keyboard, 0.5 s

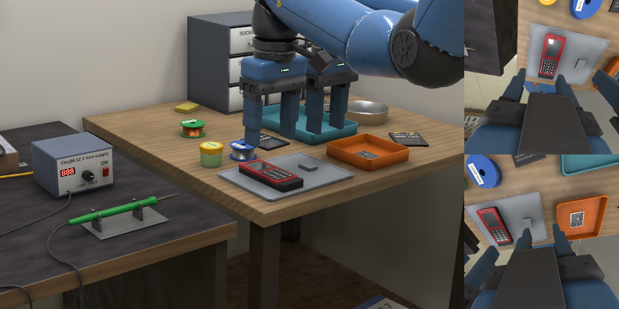R 167 360 1179, 0 100 0, 79 0 61, 44. L 67 348 1076, -1 100 0, 79 1 61, 62. Base. Camera 439, 1 34 94, 100 -2 0

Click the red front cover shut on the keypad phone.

L> a8 r18 s12
